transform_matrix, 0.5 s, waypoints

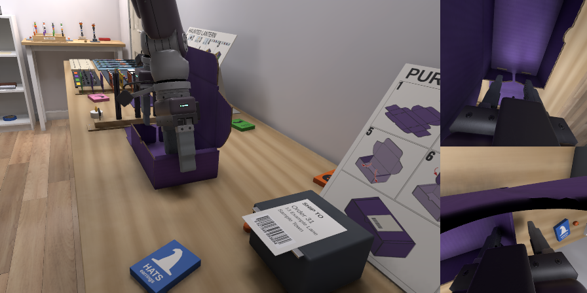R 438 -101 53, 2 -32 -95, 6 -94 32, 59. L 453 115 71, 0 0 -100, -100 -1 0, 48. Base. Camera 267 -588 318, 42 81 -40, 90 -44 6
right matrix: 0.998 0.064 0.016 0.438 0.066 -0.945 -0.321 -0.101 -0.005 0.321 -0.947 0.053; gripper: 0.059
left matrix: 0.013 -1.000 -0.003 0.453 -1.000 -0.013 0.003 0.115 -0.003 0.003 -1.000 0.071; gripper: 0.048
base: 0.000 0.000 0.000

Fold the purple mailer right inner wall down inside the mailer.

right matrix: 0.753 0.559 0.349 0.455 0.655 -0.582 -0.481 -0.100 -0.066 0.591 -0.804 0.067; gripper: 0.090
left matrix: 0.012 -1.000 -0.017 0.451 -1.000 -0.012 -0.002 0.116 0.002 0.017 -1.000 0.063
